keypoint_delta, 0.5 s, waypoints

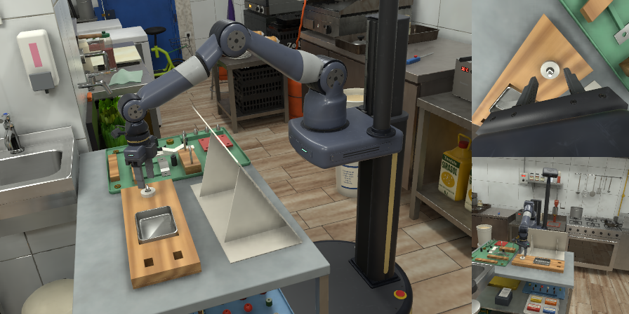R -319 611 1161, 0 100 0, 24 0 97, 54. Base. Camera 1556, -4 43 90, 100 8 0

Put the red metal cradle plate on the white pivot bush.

R503490508502501500501500500 B500500500
